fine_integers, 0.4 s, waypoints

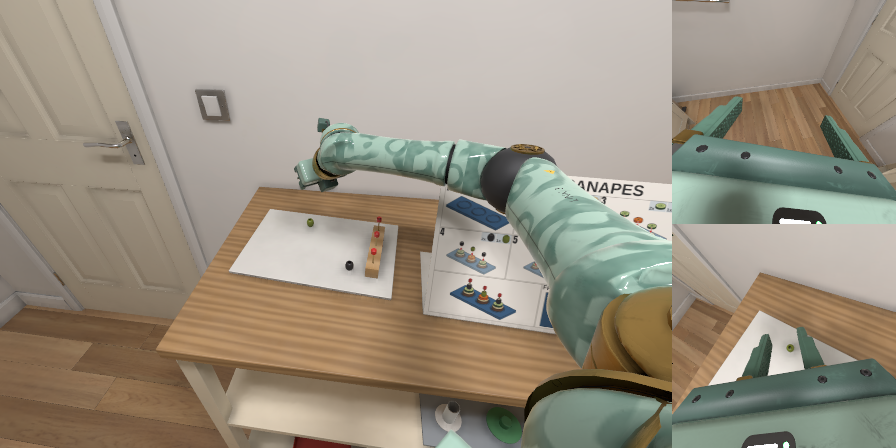R 680 -420 156, 71 -13 -70, -18 -98 1, 36. L 281 573 324, 82 39 -43, 37 -92 -12, 110. Base. Head -38 38. Camera 122 -54 541, 62 -49 -61, -62 -78 0
67969,-41968,15558,28136,-2450,11920,3594,28071,57273,32408,-23975,-3681,-14703,11000,0,0,0,-6710,6598

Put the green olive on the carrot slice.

68367,-41715,6043,28123,-2432,11945,3594,28082,57284,32401,-23969,-3682,-14713,11000,1,2,0,-6707,6598
